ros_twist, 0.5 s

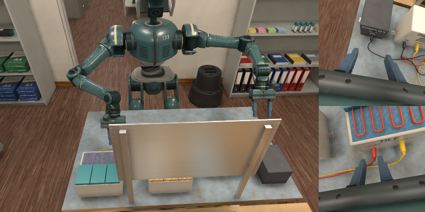R 610 -224 92, 53 -1 -85, -1 -100 1, 26. L 562 486 176, 60 -2 -80, -3 -100 0, 60. Base. Camera 1342 -88 913, -76 7 -64, 9 100 1

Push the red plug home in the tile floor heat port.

right_twist: {linear: {x: 0.049, y: -0.016, z: -0.084}, angular: {x: 0.00, y: 0.00, z: -0.02}}
right_gripper: {position: 0.026}
left_twist: {linear: {x: 0.000, y: 0.000, z: 0.000}, angular: {x: 0.00, y: 0.00, z: 0.00}}
left_gripper: {position: 0.060}
cmd_vel: {linear: {x: 0.000, y: 0.000}, angular: {z: 0.000}}
